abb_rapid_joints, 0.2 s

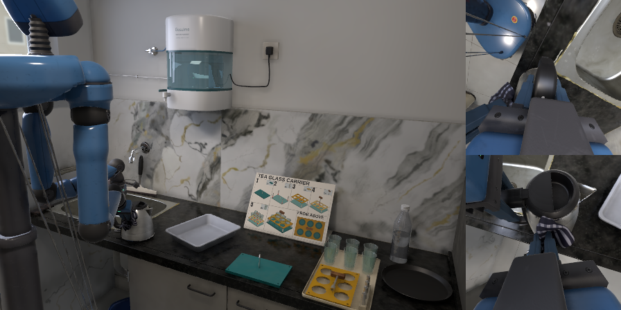R joints -50 -15 112 -7 -57 11, 361 83 138, 50 43 -75, 65 -76 0, 10. L joints -5 -7 113 0 -106 130, 388 188 128, 0 0 -100, 82 58 0, 39. Torso joints 817. Base. Camera -464 -1306 810, 72 65 -23, 67 -74 2
T_ROB_R: MoveAbsJ [-50.0,-14.6,112.1,-7.3,-56.6,11.2], vmax, fine, tool0;
T_ROB_R: g_MoveTo 9.9;
T_ROB_L: MoveAbsJ [-5.3,-6.8,113.3,-0.2,-106.4,130.4], vmax, fine, tool0;
T_ROB_L: g_MoveTo 38.9;
Set_torso [816.6];
Set_base [0.0,0.0,0.0];

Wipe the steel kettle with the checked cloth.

T_ROB_R: MoveAbsJ [-51.3,-13.8,107.4,-8.7,-55.1,13.6], vmax, fine, tool0;
T_ROB_R: g_MoveTo 5.5;
T_ROB_L: MoveAbsJ [-6.4,-7.5,114.0,-0.1,-106.9,134.5], vmax, fine, tool0;
T_ROB_L: g_MoveTo 28.8;
Set_base [0.1,0.1,0.0];
